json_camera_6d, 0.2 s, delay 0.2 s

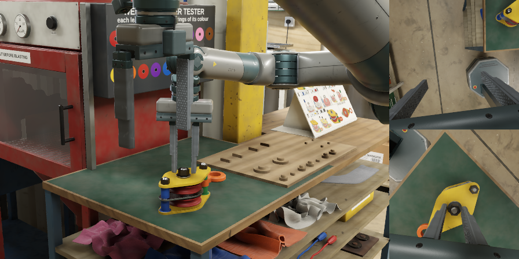R -25 91 1163, -2 97 25, -100 -4 7, 35. L -60 2 762, -1 97 25, 58 -19 79, 128. Base. Camera 474, 2 -97 -25
{"right": {"position": [-0.025, 0.091, 1.163], "rotation": [-0.079, 0.247, -0.966, -0.997, -0.037, 0.072], "gripper": 0.035}, "left": {"position": [-0.060, 0.002, 0.762], "rotation": [-0.813, -0.156, 0.561, 0.583, -0.194, 0.789], "gripper": 0.128}, "base": [0.000, 0.000, 0.000]}

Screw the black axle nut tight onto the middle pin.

{"right": {"position": [-0.025, 0.092, 1.163], "rotation": [0.814, 0.159, -0.558, -0.580, 0.191, -0.792], "gripper": 0.035}, "left": {"position": [-0.060, 0.001, 0.762], "rotation": [-0.813, -0.157, 0.561, 0.583, -0.193, 0.789], "gripper": 0.128}, "base": [0.000, 0.000, 0.000]}
